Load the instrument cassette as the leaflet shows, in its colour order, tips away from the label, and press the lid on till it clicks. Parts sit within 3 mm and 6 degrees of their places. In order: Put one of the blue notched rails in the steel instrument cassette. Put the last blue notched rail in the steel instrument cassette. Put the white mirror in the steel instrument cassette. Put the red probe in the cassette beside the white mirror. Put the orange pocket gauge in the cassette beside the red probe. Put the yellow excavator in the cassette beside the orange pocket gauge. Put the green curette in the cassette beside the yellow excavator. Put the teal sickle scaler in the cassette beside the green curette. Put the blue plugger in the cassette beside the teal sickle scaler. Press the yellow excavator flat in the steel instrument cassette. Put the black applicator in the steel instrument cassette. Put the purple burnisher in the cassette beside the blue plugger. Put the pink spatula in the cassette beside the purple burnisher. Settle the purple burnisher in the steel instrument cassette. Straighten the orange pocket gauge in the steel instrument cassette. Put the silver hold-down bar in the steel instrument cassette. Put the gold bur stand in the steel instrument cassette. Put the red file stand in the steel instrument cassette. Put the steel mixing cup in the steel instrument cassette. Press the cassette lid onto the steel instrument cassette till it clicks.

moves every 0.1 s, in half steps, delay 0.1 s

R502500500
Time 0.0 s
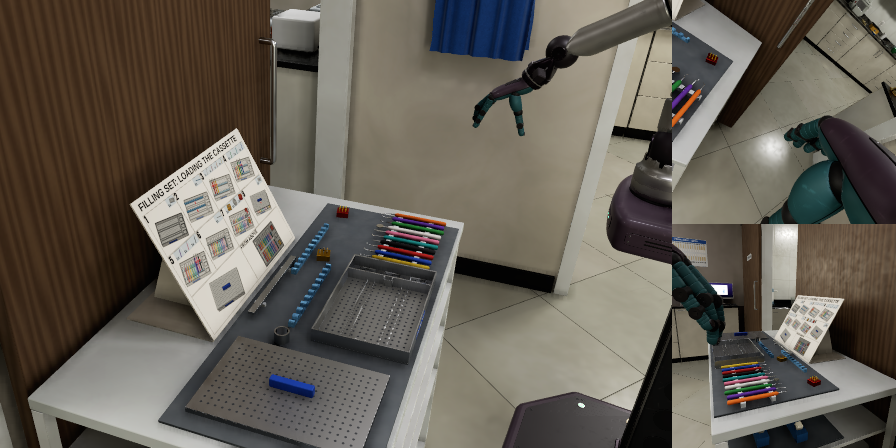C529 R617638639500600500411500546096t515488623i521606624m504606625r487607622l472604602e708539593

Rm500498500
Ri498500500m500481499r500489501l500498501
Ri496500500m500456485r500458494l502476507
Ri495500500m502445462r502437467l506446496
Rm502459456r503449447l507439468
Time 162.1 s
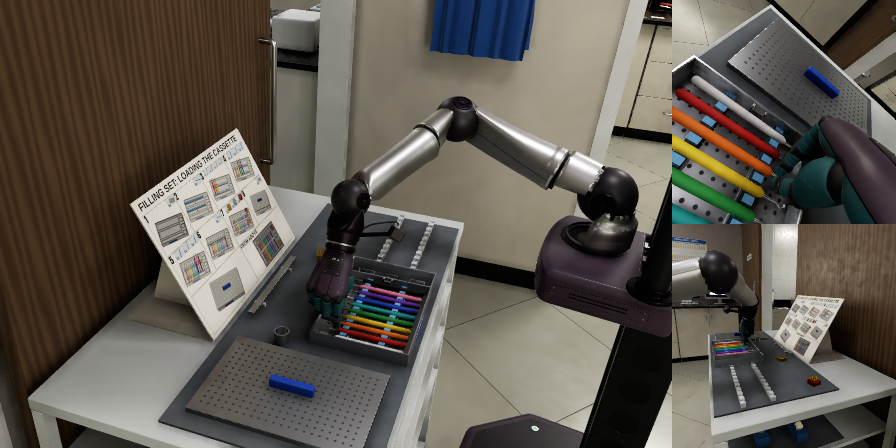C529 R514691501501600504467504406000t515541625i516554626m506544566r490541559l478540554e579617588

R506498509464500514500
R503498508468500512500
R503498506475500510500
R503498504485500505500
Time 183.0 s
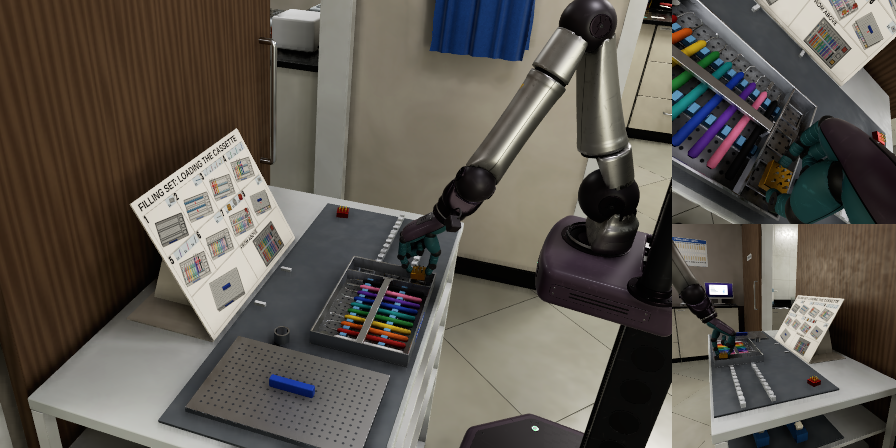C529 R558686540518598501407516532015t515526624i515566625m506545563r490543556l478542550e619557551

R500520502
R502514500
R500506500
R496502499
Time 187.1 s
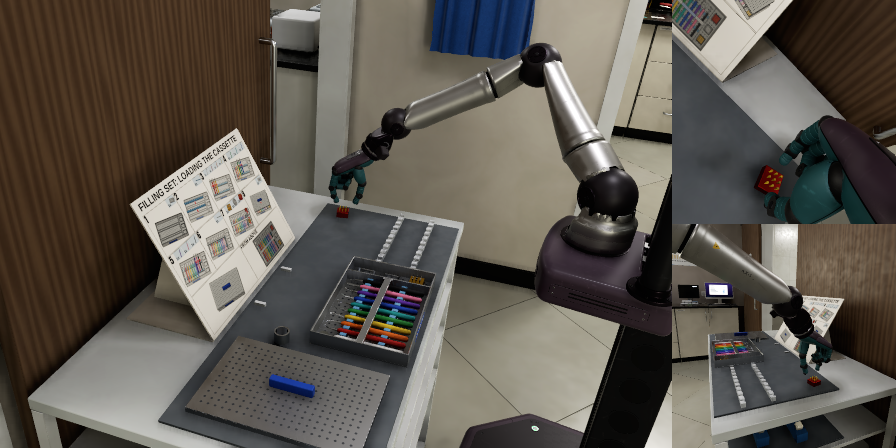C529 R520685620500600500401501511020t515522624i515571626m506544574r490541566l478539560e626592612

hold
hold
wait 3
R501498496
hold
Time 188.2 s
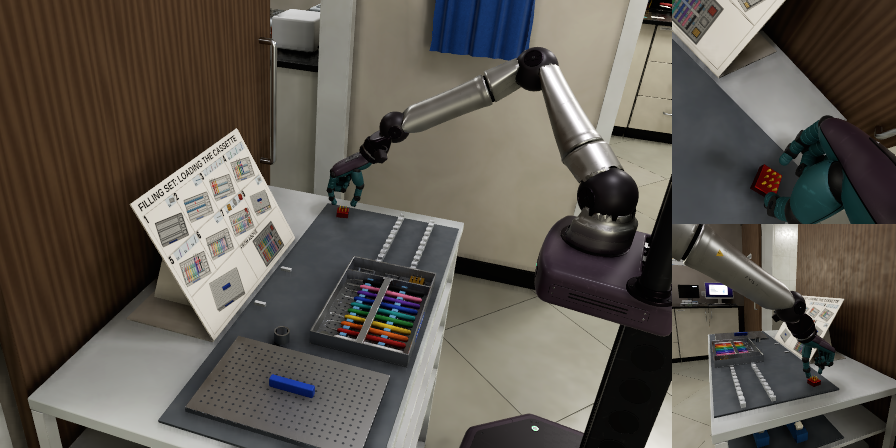C529 R519686620500600500401500511020t515522624i515571626m506544574r490541566l478539560e625593613

hold
R504512499t500498500i500502500e499510506
R504524499e495516509
R504532499
R502530498
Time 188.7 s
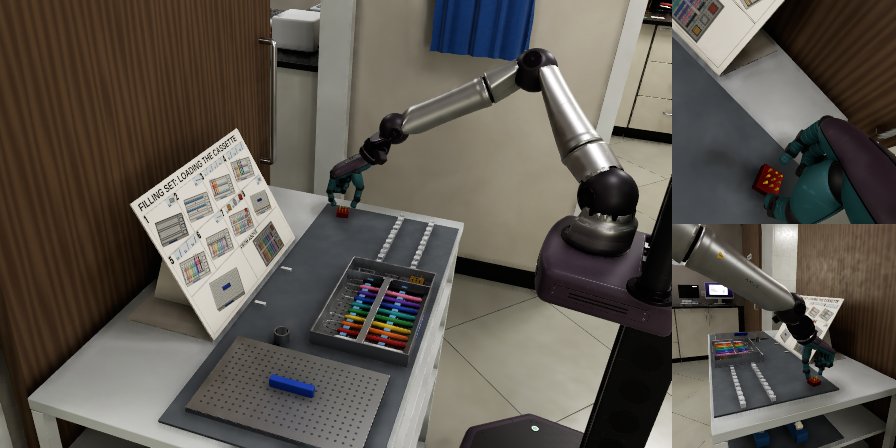C529 R520689620500600500401500511023t515521624i515573626m506544574r490541566l478539560e625595614

R502520498
hold
hold
hold
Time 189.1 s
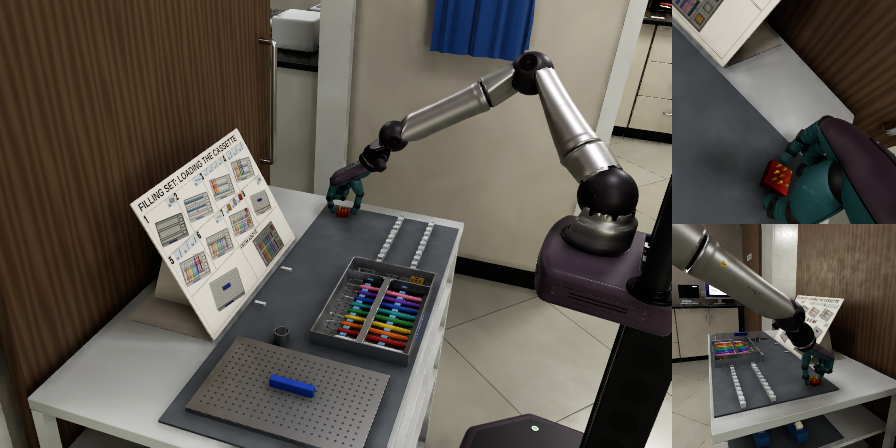C529 R520692620500600500401500511023t515520624i515573626m506544574r490541566l478539560e624596614

Rt500505500i500494500
hold
Rt500505500i500493499
Rt500504500i500493499
Rt500499500i500498500
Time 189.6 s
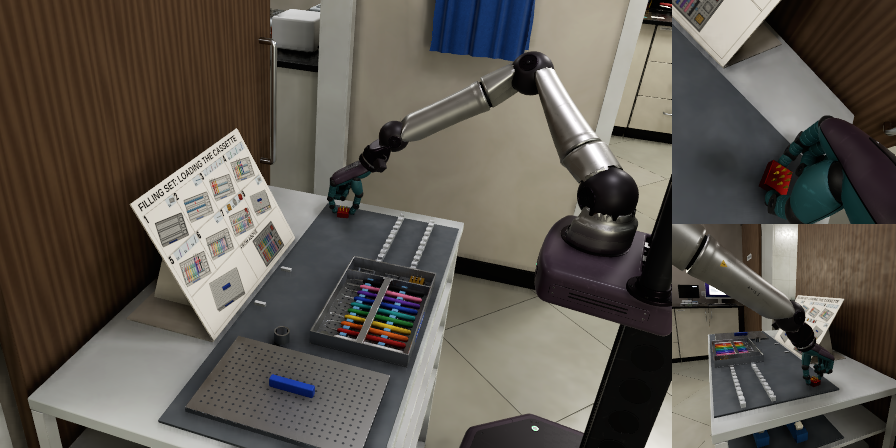C529 R520692620500600500401500511016t515525624i515568626m506544574r490541566l478539560e624596614

Rt501504499i501495499
Rt501509498i501491498m500500497r500500497l501501498
Rt501512497i501489497
R502496500m500500497r500500497l501501497
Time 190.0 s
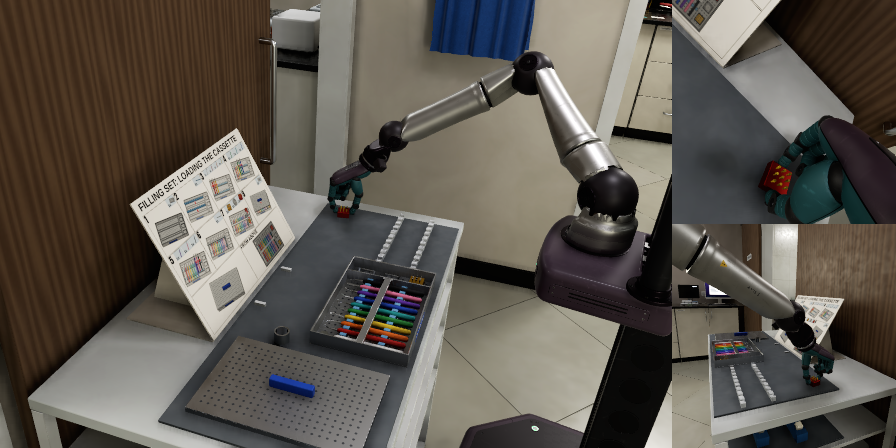C529 R520692620500600500401500511015t515525624i515566625m506544572r490541564l479539558e624596614

R502480500t501512497i502489497m500500497r500500497
R501460496m500500497l500500498
R505438481m500500497r500500497l500500498
R509432460502502502500i501488497m500500497l500500498
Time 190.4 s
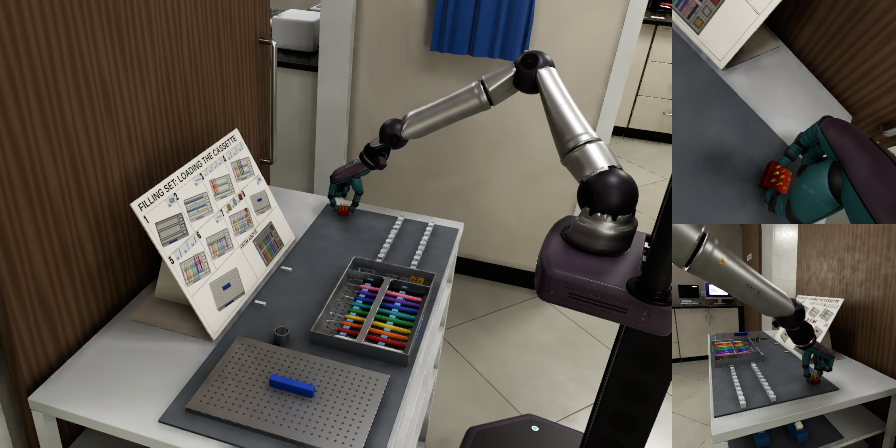C529 R520688620500600500401500511014t515526624i516566625m506544569r490541561l479540556e625593613

R514446427502506502500m500500497r500501497l500501498
R517472398502508502500
R519492379502510502500m500500497r500501497l500501498
R519498375503510504500
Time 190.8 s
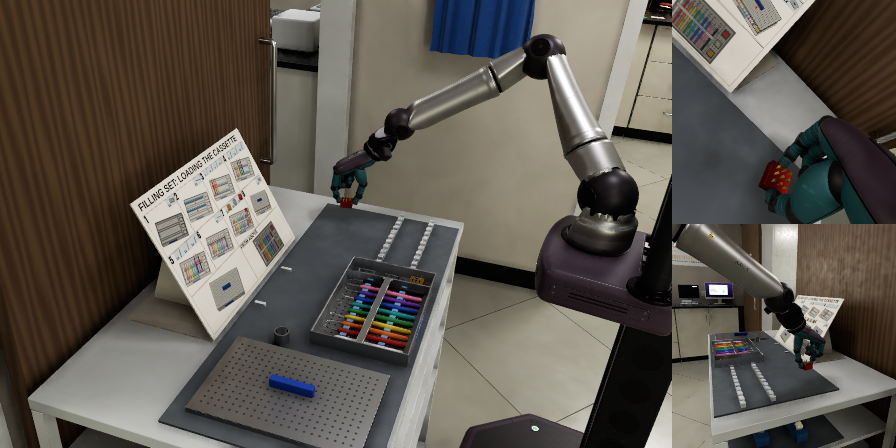C529 R522681607499600501401499514014t515526624i515566625m507544565r490541558l478541553e622578599

R519498387503510504500e446418355
R518498404503508504500m500501499r499501499l500501499e451436360
R516498418502508502500e455452360
R515498424502506502500
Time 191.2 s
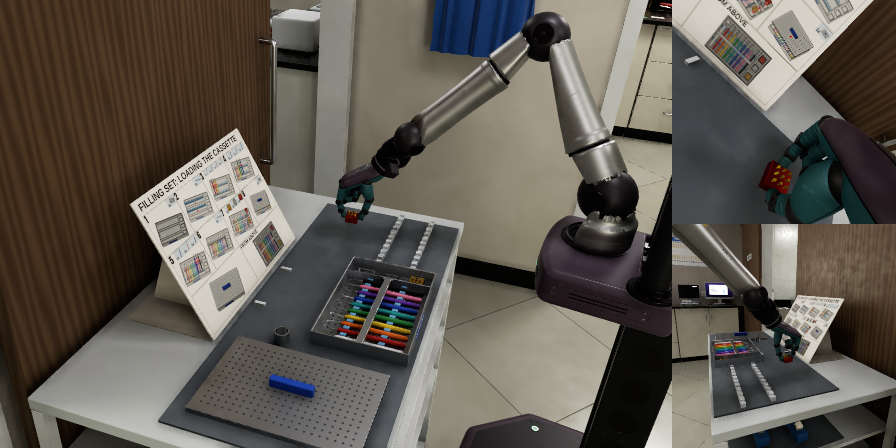C529 R525681589497600503402496520014t515526624i515566625m507544563r490542556l478542552e614566575

R514498427502506502500
R514498429502506502500
R514496427502508502500
R514496418503508504500
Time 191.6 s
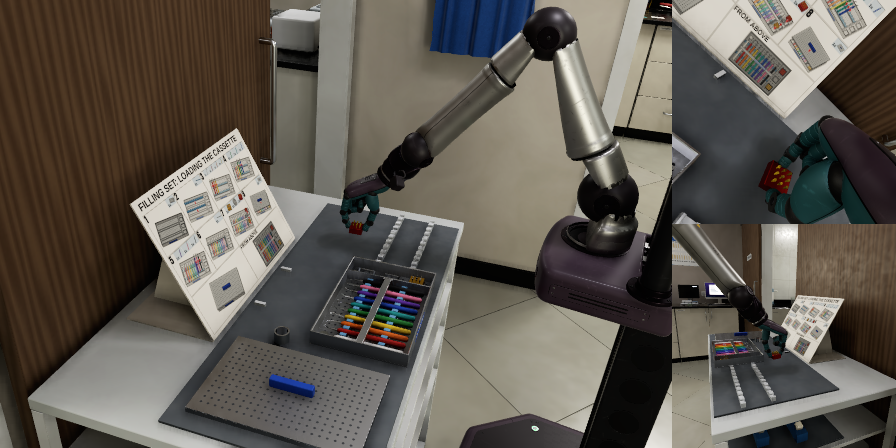C529 R527681576496600504403495523014t515526624i515566625m507545563r489542556l478542551e609562551

R516498408503508504500e496500363
R517498400505508503500e508506362
R518498393505510503500
R518504404
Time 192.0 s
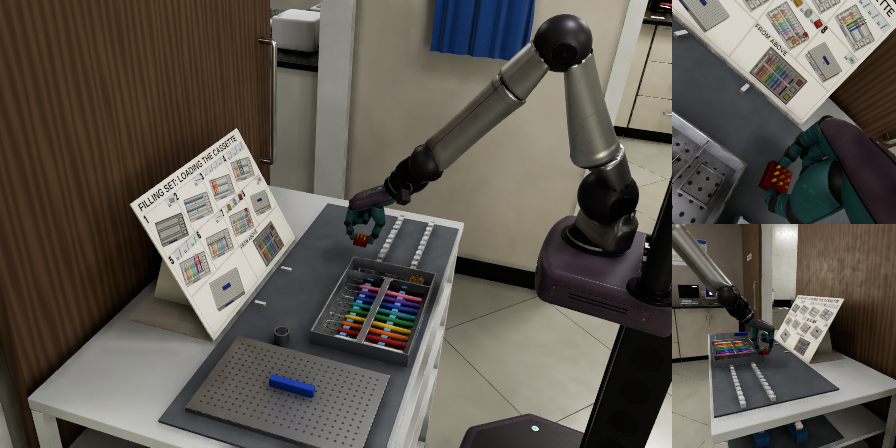C529 R529681561495600506404493528014t515526624i515566625m507545563r489542556l478542551e609562527

R513516425502506502500
R509520456t500511498r500501500
R504516479
hold
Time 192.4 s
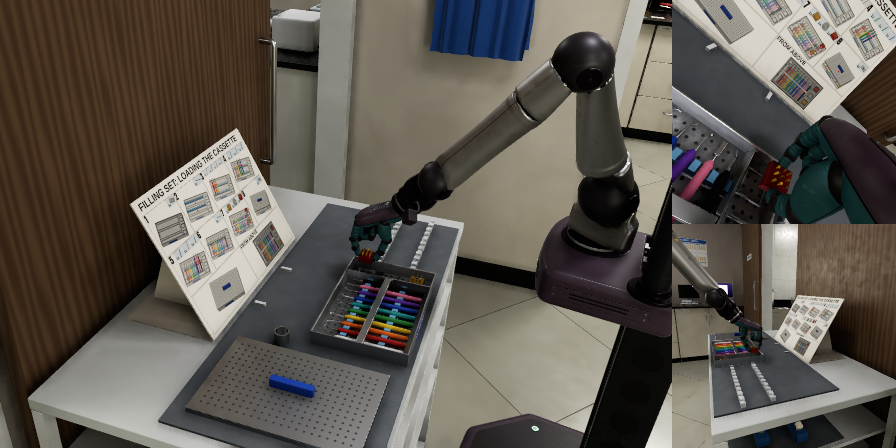C529 R531683549494600508405492531015t515526624i515566625m507545563r490543556l478542551e610566514

R504500499500500502500
hold
hold
hold
